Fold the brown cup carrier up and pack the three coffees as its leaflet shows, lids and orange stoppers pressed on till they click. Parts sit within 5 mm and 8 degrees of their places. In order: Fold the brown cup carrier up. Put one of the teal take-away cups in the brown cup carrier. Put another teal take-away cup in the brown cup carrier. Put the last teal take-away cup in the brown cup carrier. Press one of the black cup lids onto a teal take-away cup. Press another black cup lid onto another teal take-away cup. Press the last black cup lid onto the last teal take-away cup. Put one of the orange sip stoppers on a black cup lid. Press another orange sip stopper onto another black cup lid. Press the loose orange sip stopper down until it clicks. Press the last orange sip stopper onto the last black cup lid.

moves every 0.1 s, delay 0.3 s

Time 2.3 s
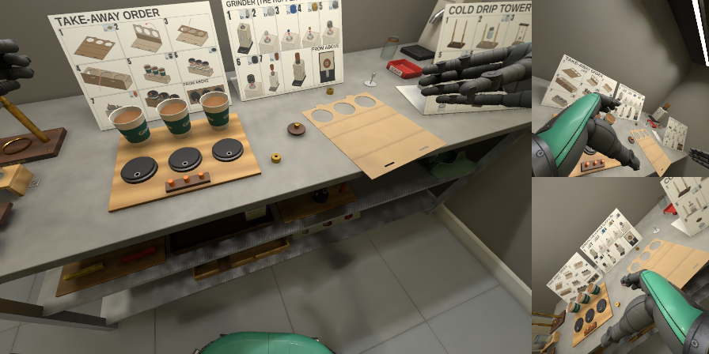C551 R560533317406531514523528593096t515488623i521606624m504606625r487607622l472604602e602583240 L429525302592522533530516406096t515512623i521394624m504394625r487393622l472396602e412597233 E502537

hold
R500497499e504495496 L500497499e498497497
R500490499e511484489 L500490498e496490492
R500481498501500500500e515471483 L500482498501500500500e495481488
R500475497e516463481 L500476498e495474487
R501472498e515460484 L500472498e492471488
R501473500e512462487 L500473499e493471490
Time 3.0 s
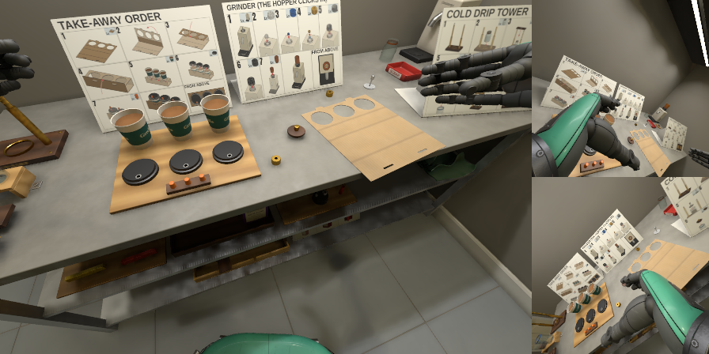C551 R559533318406531514523528593096t515488623i521606624m504606625r487607622l472604602e604583239 L429525302592521533530516406096t515512623i521394624m504394625r487393622l472396602e411598232 E502537

R500476501e508466489 L499476500e496473491
R500478500e506469489 L500479501e499475491
R500478500e506469490 L500479501e498475492
R500480500e505470490 L500479500e498476492
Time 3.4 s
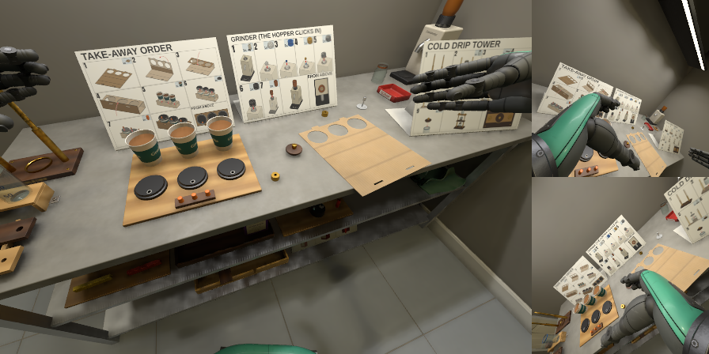C548 R560533323406531514523528593096t515488623i521606624m504606625r487607622l472604602e611579238 L430526307592521533530517406096t515512623i521394624m504394625r487393622l472396602e408598234 E502537

R500480501e505470491 L500479500e498476492
R500480501e506469491 L500480501e498476492
R501481501e506469491 L500481501e498476492
R501483501e505470490 L500483501e499477491
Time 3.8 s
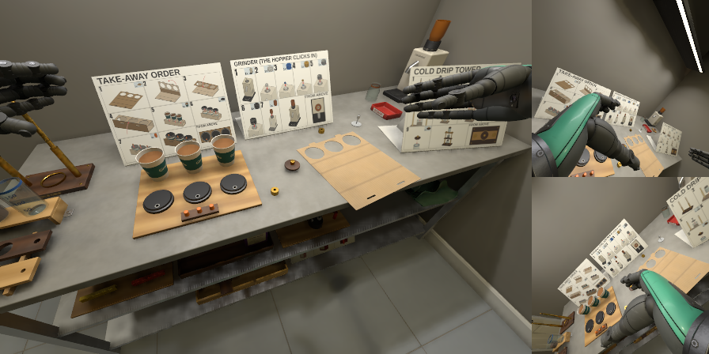C545 R560535328406531514523528593096t515488623i521606624m504606625r487607622l472604602e613576239 L430528312592521533530517406096t515512623i521394624m504394625r487393622l472396602e407598235 E502537

R500488501e504473489 L500487501499500500500e502479489
R500494501e505481491 Le501487491
L500500501
R500501500499501500500
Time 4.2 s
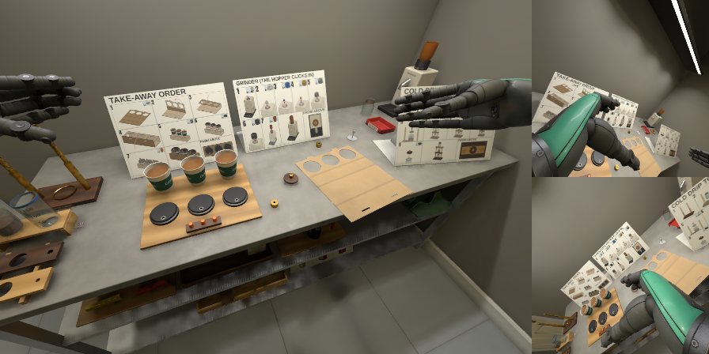C543 R560538332406531514523528593096t515488623i521606624m504606625r487607622l472604602e616574239 L430530317592521533529517406096t515512623i521394624m504394625r487393622l472396602e407599236 E502537

hold
hold
hold
R500499499 B503497501
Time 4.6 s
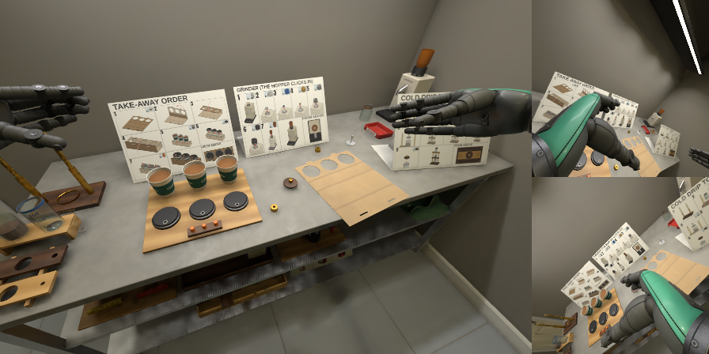C542 R560540333406531514524529593096t515488623i521606624m504606625r487607622l472604602e617572237 L430533318592521532529516406096t515512623i521394624m504394625r487393622l472396602e407598234 E502537

B509492502
B516485504
B523479506
B530472509
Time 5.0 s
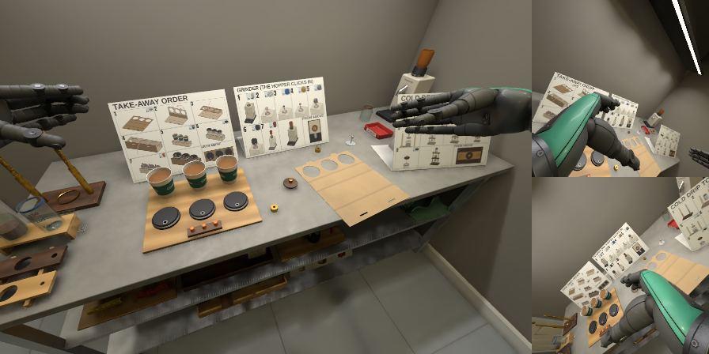C542 R560540333406531515524528593096t515488623i521606624m504606625r487607622l472604602e617572238 L430533318592521533530516406096t515512623i521394624m504394625r487393622l472396602e407598235 E502537

B536467510
B540464511
L501499501 B543462511
B544460512
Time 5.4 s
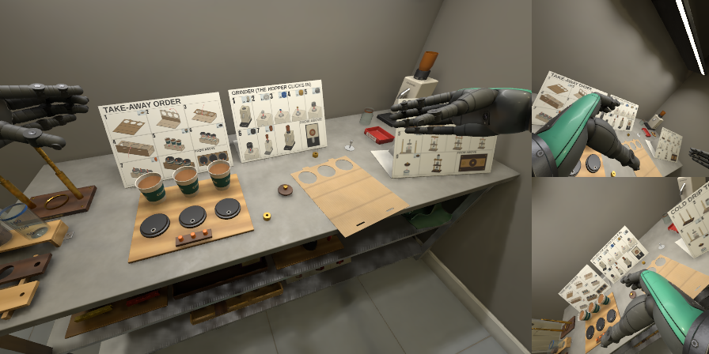C542 R560540333406531515524528593096t515488623i521606624m504606625r487607622l472604602e615572235 L430533318592521532530516406096t515512623i521394624m504394625r487393622l472396602e405598233 E502537

B544459512
B543461512
B541463511
B536467510
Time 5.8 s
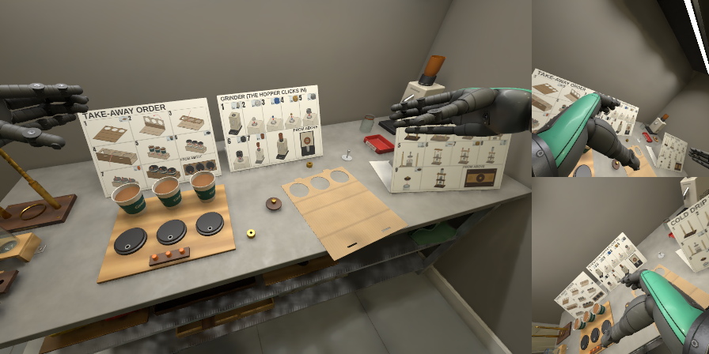C543 R560540333406531514524528593096t515488623i521606624m504606625r487607622l472604602e615572235 L430532318592521532530516406096t515512623i521394624m504394625r487393622l472396602e405598233 E502537

B531472508
B524478507
B517484505
B509491503
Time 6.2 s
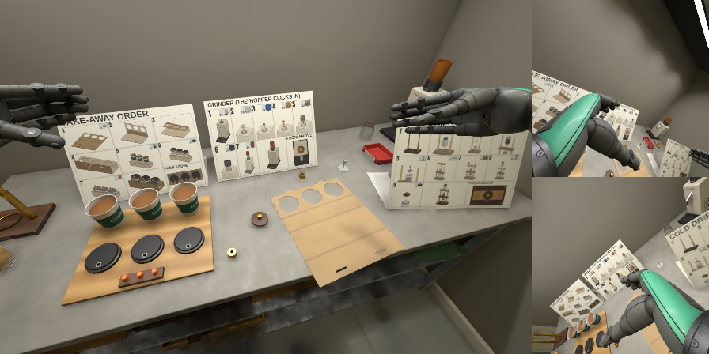C543 R560540333406531514524529593096t515488623i521606624m504606625r487607622l472604602e615572235 L430532318592522532529516406096t515512623i521394624m504394625r487393622l472396602e405598233 E502537

hold
hold
hold
hold
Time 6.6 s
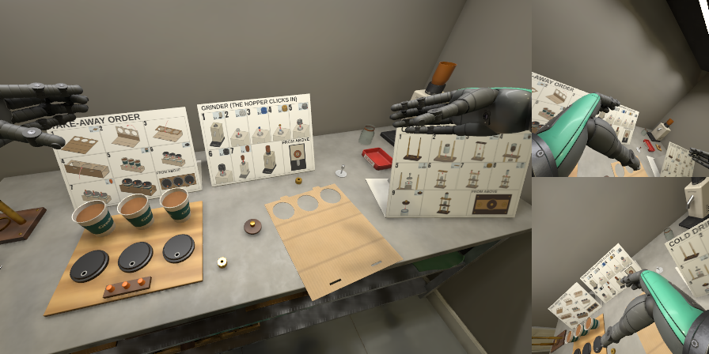C543 R560540333406531514524529593096t515488623i521606624m504606625r487607622l472604602e616572237 L430532318592522532529516406096t515512623i521394624m504394625r487393622l472396602e406598234 E502537

hold
hold
R499499499500500501500
R495497497499499503500
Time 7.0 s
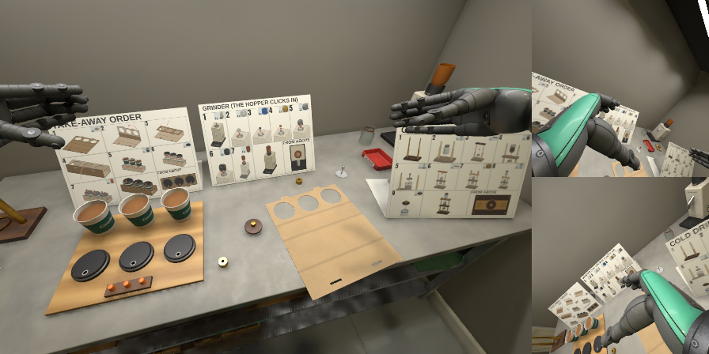C542 R560540333406531515524528593096t515488623i521606624m504606625r487607622l472604602e617572238 L430532318592521532530516406096t515512623i521394624m504394625r487393622l472396602e407598234 E502537

R491496496498498507500e500500498
R488494495497497512500e501500496
R486492494496496516500e501501495
R484489492495496520500e500502494
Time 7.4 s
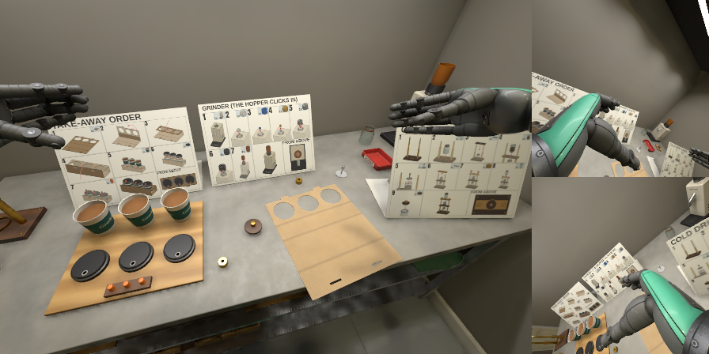C542 R559539332405528513522530593096t515488623i521606624m504606625r487607622l472604602e617572238 L430532318592521532529516406096t515512623i521394624m504394625r487393622l472396602e407598235 E502537

R483485490493495523500e500502493
R484483489490495527500e500502492
R486481490487495531500e500503491
R491478492484495535500e500503490
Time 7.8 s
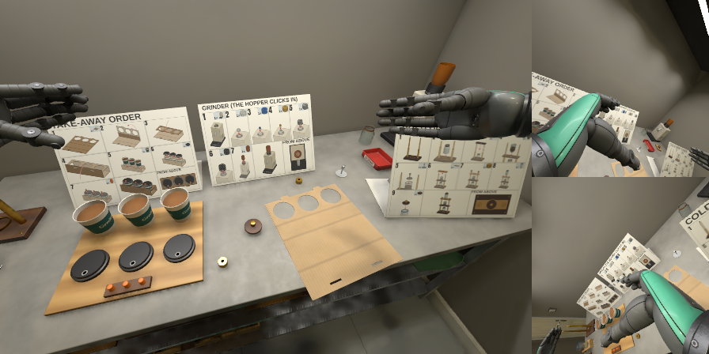C543 R553535329400505507508540591096t515488623i521606624m504606625r487607622l472604602e617572235 L430532318592521532529516406096t515512623i521394624m504394625r487393622l472396602e407598234 E502537

R496477494482495538500e499503490
R503479498478496541500e499503488
R509483503474497543500e499503487
R516489509471497544500e499503487
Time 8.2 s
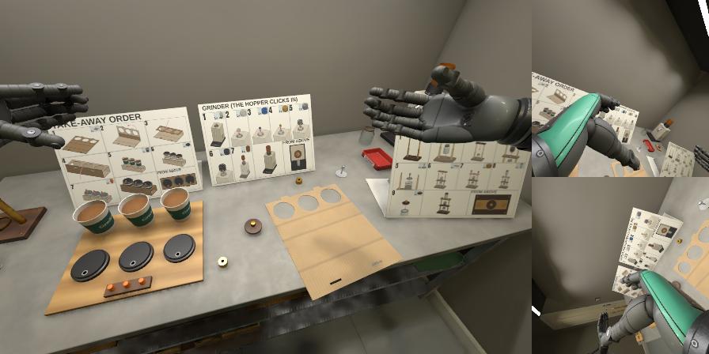C542 R548525325408461503480555581096t515488623i521606624m504606625r487607622l472604602e617573232 L430532318592521532529516406096t515512623i521394624m504394625r487393622l472396602e407598234 E502537

R522497515468498545500e499502487
R527508520465499546500e499502486
R528521523461499546500e500501486
R527534524459499546500e500501486
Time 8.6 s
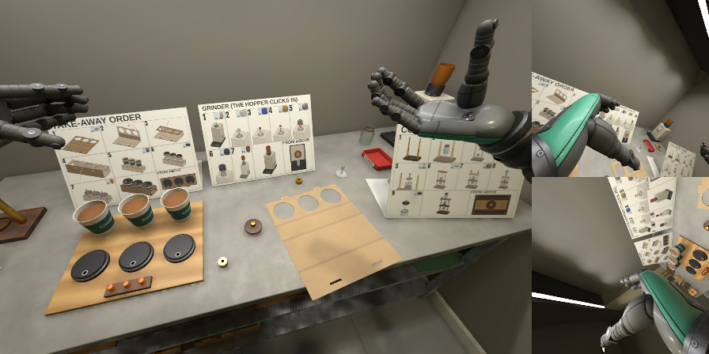C542 R554517328445419523441557557096t515488623i521606624m504606625r487607622l472604602e617574227 L430532318592521532529516406096t515512623i521394624m504394625r487393622l472396602e407598234 E502537

R524547522457499545500e499500486
R520560518456500543500e499499486
R513569511455500542500
R505576503454500540500
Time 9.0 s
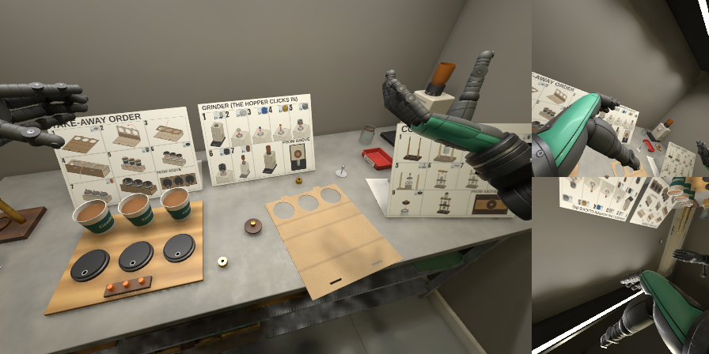C543 R567527339498428569410530530096t515488623i521606624m504606625r487607622l472604602e617574221 L430532318592521532529516406096t515512623i521394624m504394625r487393622l472396602e407598234 E502537

R497578494454501538500e500497487
R489577484454501535500e500497488
R482573474456500533500e499497489
R478567467458499530500e500496489
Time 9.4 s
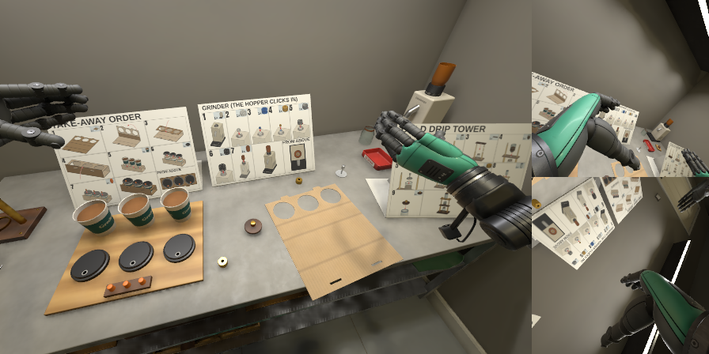C543 R573559344523492597403489523096t515488623i521606624m504606625r487607622l472604602e617573216 L430532318592521532529516406096t515512623i521394624m504394625r487393622l472396602e407598234 E502537

R475558462460499527500e501495491
R474548459462499524500e501495492
R474539458465499521500e501496493
R475529460470498519500e501496494
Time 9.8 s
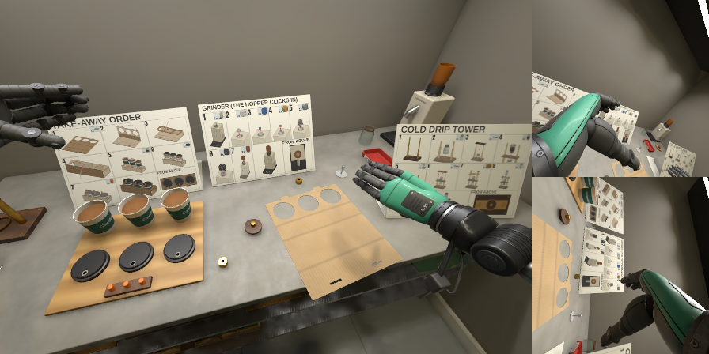C542 R565591333511558581414465537096t515488623i521606624m504606625r487607622l472604602e616573211 L430532318592521532529516406096t515512623i521394624m504394625r487393622l472396602e407598234 E502537

R478522463474498516500e501496495
R482515468478498513500e501497496
R485510474482499510500
R489507481487499507500
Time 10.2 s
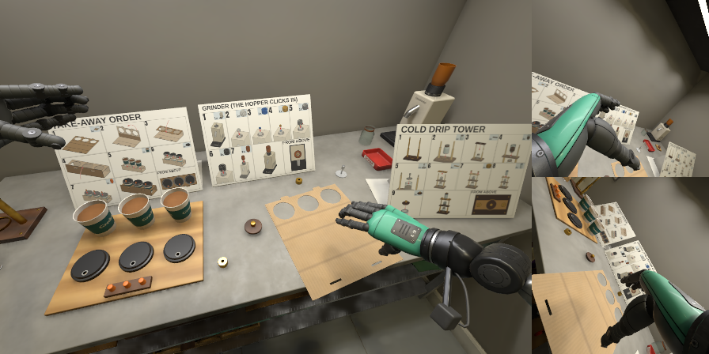C542 R553607315487588545424462553096t515488623i521606624m504606625r487607622l472604602e616571207 L430532318592521532529516406096t515512623i521394624m504394625r487393622l472396602e407598234 E502537

R493503489492499504500
R497501495
R500500499499500501500
hold
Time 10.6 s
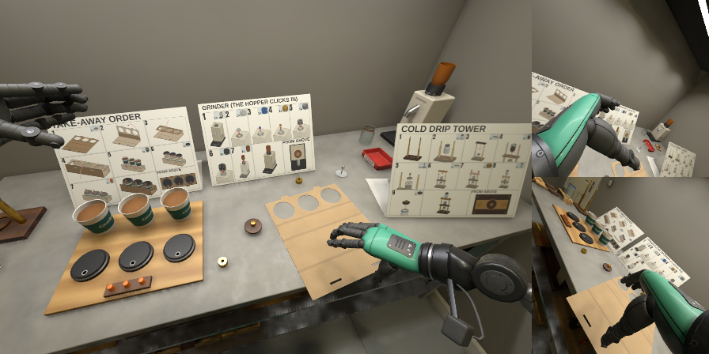C543 R547612304475594524428466560096t515488623i521606624m504606625r487607622l472604602e616570205 L430532318592521532529516406096t515512623i521394624m504394625r487393622l472396602e407598235 E502537

R500500500
hold
Rm500497500
Ri498500500m500480498r500487501l500497502
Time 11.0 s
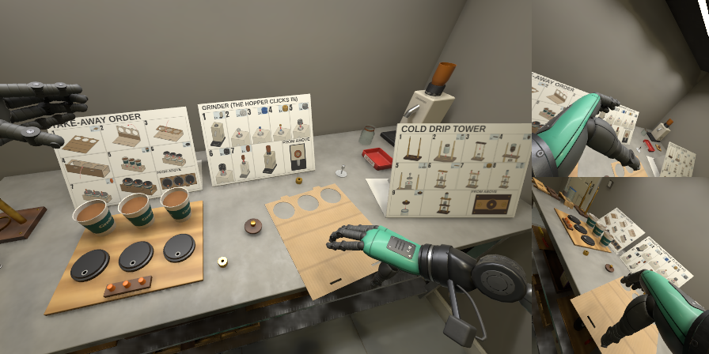C543 R546612303474594522428466560096t515488623i521606624m504606625r487607622l472604602e616570205 L430532318592521532529516406096t515512623i521394624m504394625r487393622l472396602e406598235 E502537

Ri496500500m500453483r500460494l502476507
Ri495500500m502445459r502440468l506444494
Rm503463455r503451451l507440465
Ri498500500m502486469r503478455l504464454
Rl501493468
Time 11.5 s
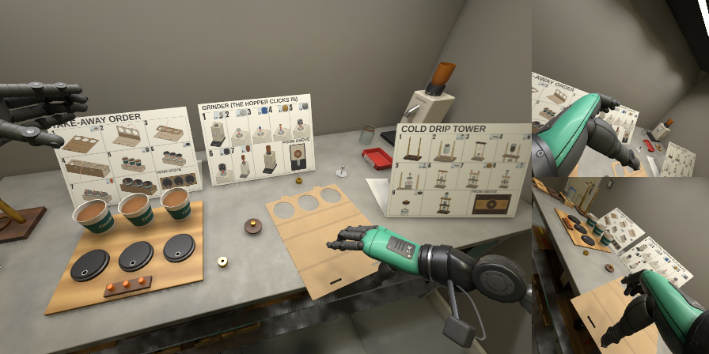C543 R546612303474594522428466560084t515488623i518605624m504568615r487576619l473587609e616570205 L430532318592521532529516406096t515512623i521394624m504394625r487393622l472396602e407598235 E502537

Rm500499496l500501487
Rr500500497 Lt507499500i500495498m500502500r500496499l500502501
Rl501500497 Lt519488501i501491496m500516501l500512506
Lt516477502m500518501l497515507
